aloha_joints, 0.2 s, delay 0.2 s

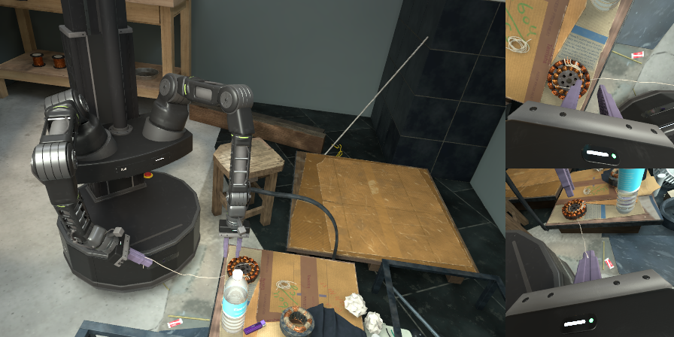R joints 19 77 -17 118 -66 -54 -28, 358 -93 155, 36 68 -65, 88 -47 0, 0. L joints 4 68 -10 98 -37 11 -5, 474 193 138, 4 -6 -100, -56 -83 3, 34. Torso joints 229. Camera 1296 -472 1212, -63 56 -54, 62 78 9
[0.077, 1.195, -0.177, 1.718, -0.654, 0.191, -0.090, 0.31, 0.328, 1.342, -0.301, 2.066, -1.151, -0.943, -0.492, 0.00, 0.229]

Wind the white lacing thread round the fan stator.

[0.007, 1.166, -0.162, 1.858, -0.754, 0.055, -0.187, 0.43, 0.328, 1.342, -0.301, 2.066, -1.151, -0.943, -0.492, 0.00, 0.229]
